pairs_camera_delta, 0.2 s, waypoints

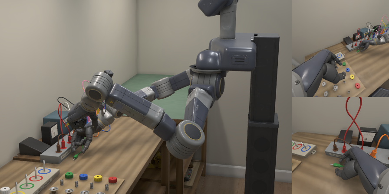R -279 220 1837, -17 90 -41, -97 -7 24, 12, tips 15 28 124, 15 67 126, 6 43 74, -10 40 66, -21 39 59. L -193 101 1481, 20 73 65, 92 9 -39, 14, tips 14 -26 124, 15 -67 125, 7 -43 74, -10 -40 66, -21 -39 60. Base. Camera 681, 0 -97 -24

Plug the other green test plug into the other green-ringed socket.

R: position x=-6 y=+11 z=-2 rotation rx=+4.1 ry=+0.9 rz=+1.4 grip=-3 thumb thumb_x=+0 thumb_y=+3 thumb_z=-1 index index_x=+0 index_y=-3 index_z=-1 middle middle_x=+0 middle_y=+1 middle_z=+0 ring ring_x=+0 ring_y=+0 ring_z=+0 little little_x=+0 little_y=+0 little_z=+0 | L: position x=+0 y=+0 z=+0 grip=-1 thumb thumb_x=+0 thumb_y=+0 thumb_z=+0 index index_x=+0 index_y=+0 index_z=+0 middle middle_x=+0 middle_y=+0 middle_z=+0 ring ring_x=+0 ring_y=+0 ring_z=+0 little little_x=+0 little_y=+0 little_z=+0 | base forward=+0 left=+0 turn_left=+0.0
